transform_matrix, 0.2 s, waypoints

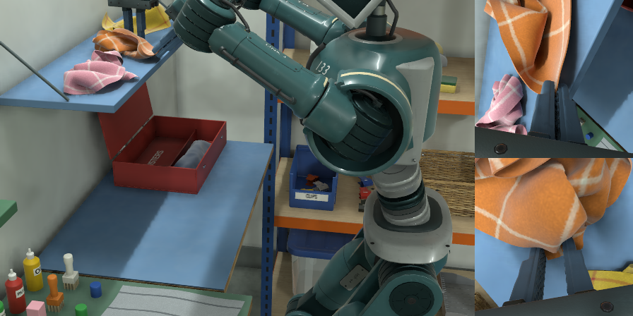R 588 -221 394, 0 -1 -100, 98 -19 0, 19. L 483 -75 406, 74 9 -66, -65 -11 -75, 2. Base. Camera 58 1268 799, 17 -89 -42, -98 -19 0
right matrix: 0.186 0.983 -0.004 0.588 0.983 -0.186 -0.006 -0.221 -0.006 -0.002 -1.000 0.394; gripper: 0.019
left matrix: 0.143 -0.652 0.744 0.483 -0.989 -0.112 0.092 -0.075 0.023 -0.750 -0.661 0.406; gripper: 0.002
base: 0.000 0.000 0.000

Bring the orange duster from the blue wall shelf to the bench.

right matrix: 0.186 0.982 -0.013 0.589 0.982 -0.186 -0.010 -0.221 -0.012 -0.010 -1.000 0.389
left matrix: 0.049 -0.694 0.718 0.485 -0.997 -0.079 -0.008 -0.059 0.063 -0.715 -0.696 0.415; gripper: 0.000
